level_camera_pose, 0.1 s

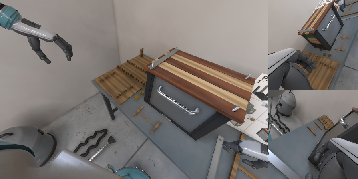R 386 456 60, 1 100 1, -77 0 64, 22, tips 17 22 107, 17 73 107, 6 44 74. L -307 219 358, 0 100 0, -94 0 -34, 60, tips 15 -10 124, 24 -84 125, 7 -84 125. Base. Head 20 49. Camera 559, 0 75 66, 100 0 0
R596614265501600501423500564022t500500500i500500500m500500500 L423555340500600500406500466060t500500500i500500500m500500500 B500500500 E500500

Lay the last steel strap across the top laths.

R594627265500600500423500564021 Lt500501500 E499500
